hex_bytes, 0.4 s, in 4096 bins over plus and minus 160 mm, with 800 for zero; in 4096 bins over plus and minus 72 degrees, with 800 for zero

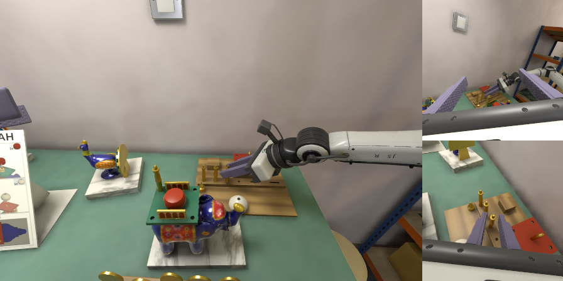R 53 395 414, -62 67 41, 54 0 84, 29. L -215 82 175, 71 7 71, 67 -38 -64, 128. Base. Camera 462, 0 56 83, 100 0 0

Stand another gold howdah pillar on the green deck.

800800800800800800FCB800800800800800800000800800800
